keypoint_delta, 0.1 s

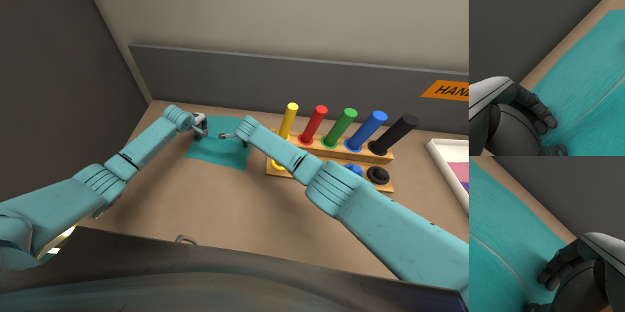R 51 598 459, 1 100 1, 21 -1 98, 27, tips 15 24 124, 21 65 124, 4 67 125. L -140 598 501, 1 100 2, -20 2 -98, 24, tips 16 -27 123, 21 -65 124, 4 -68 124. Base. Head 9 57. Camera 1413, 0 84 54, 100 0 0

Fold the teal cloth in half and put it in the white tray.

R501503501501500504499500495t500501500i500501501m500499500 L499504500499500495501501503t500503501i500500501m500502501 B500500500 E499500
